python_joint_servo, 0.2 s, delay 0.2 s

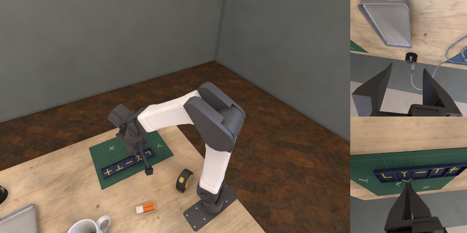R joints 25 1 125 25 100 17, 372 -170 39, 50 5 -86, -10 99 0, 3. L joints -16 -34 134 41 69 -22, 307 325 129, 66 -18 -73, 24 97 -2, 75. Camera -91 -47 652, 61 -41 -67, -56 -83 0
right.servo_j([0.442, 0.012, 2.189, 0.436, 1.743, 0.297])
right.gripper.move(0.003)
left.servo_j([-0.285, -0.586, 2.336, 0.712, 1.205, -0.382])
left.gripper.move(0.075)

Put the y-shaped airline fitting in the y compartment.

right.servo_j([0.431, 0.012, 2.202, 0.424, 1.738, 0.289])
right.gripper.move(0.002)
